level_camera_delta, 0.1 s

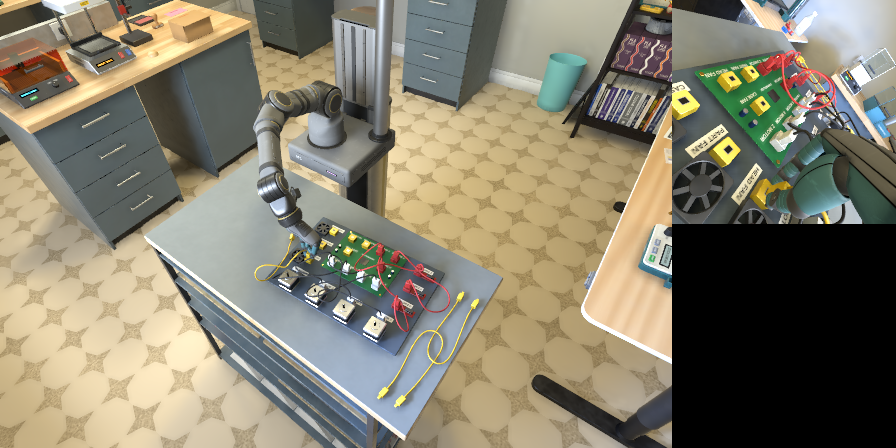R -114 862 693, -9 100 -4, 81 5 -58, 0, tips 9 29 105, 13 47 107, 6 37 53. Base. Camera 1758, -4 73 68, 100 5 0

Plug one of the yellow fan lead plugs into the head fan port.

R499506500501500500499t505518494i504481493m500500500 B500500500
